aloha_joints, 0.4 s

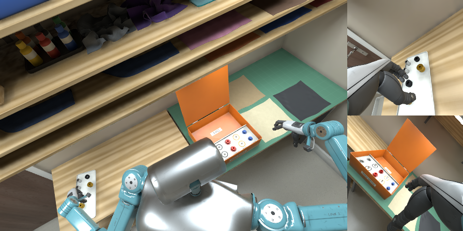R joints 88 77 -73 106 105 -64 -24, 470 -327 262, 0 0 -100, 63 78 0, 96, tips 15 -12 123, 21 106 124, 4 106 125. L joints -52 6 84 102 63 -57 -6, -61 663 81, 0 0 -100, -41 -91 0, 43, tips 15 -18 125, 21 -76 126, 4 -77 126. Torso joints 306. Base. Camera -56 -77 1178, 48 29 -83, 29 -94 -16
[-0.904, 0.112, 1.462, 1.788, 1.101, -1.002, -0.098, 0.45, 0.015, -0.018, 0.125, 0.021, -0.076, 0.126, 0.004, -0.077, 0.126, 1.540, 1.337, -1.281, 1.849, 1.830, -1.115, -0.423, 1.00, 0.015, -0.012, 0.123, 0.021, 0.106, 0.124, 0.004, 0.106, 0.125, 0.306, 0.000, 0.000, 0.000]

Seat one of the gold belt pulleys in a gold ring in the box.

[-0.856, 0.157, 1.484, 1.544, 1.184, -0.950, -0.328, 0.45, 0.015, -0.018, 0.125, 0.021, -0.076, 0.126, 0.004, -0.077, 0.126, 1.538, 1.336, -1.283, 1.848, 1.829, -1.113, -0.424, 1.00, 0.015, -0.012, 0.123, 0.021, 0.106, 0.124, 0.004, 0.106, 0.125, 0.307, 0.000, 0.000, 0.000]
